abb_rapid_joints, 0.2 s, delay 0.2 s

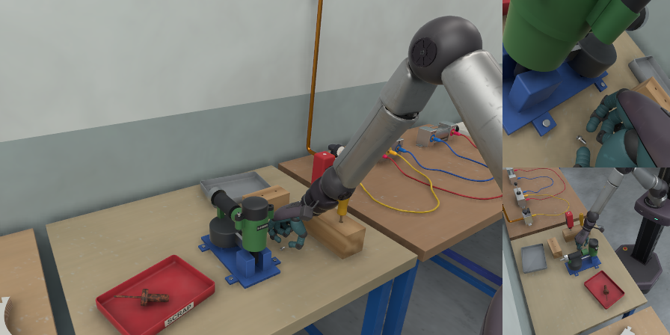R joints 29 52 1 97 -79 -16 56, 576 -199 868, 0 0 -100, 100 -1 0, 11, tips 18 29 106, 17 65 108, 6 44 74, -10 40 66, -21 39 60. Torso joints 748. Camera 234 522 1455, 48 -77 -42, -84 -53 2
MoveAbsJ [28.9,52.2,1.3,97.2,-79.4,-15.7,55.8], vmax, fine, tool0;
g_MoveTo 10.5;
Set_thumb [17.6,28.7,106.3];
Set_index [17.5,64.8,107.7];
Set_middle [6.2,43.6,74.4];
Set_ring [-9.8,40.1,66.5];
Set_little [-21.2,39.3,59.9];
Set_torso [747.7];

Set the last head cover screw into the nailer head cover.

MoveAbsJ [28.2,54.5,1.1,95.2,-77.3,-15.3,54.6], vmax, fine, tool0;
g_MoveTo 10.7;
Set_thumb [17.6,28.5,106.3];
Set_index [18.0,64.8,107.5];
Set_middle [6.2,43.6,74.5];
Set_ring [-9.9,40.1,66.6];
Set_little [-21.0,39.3,60.0];
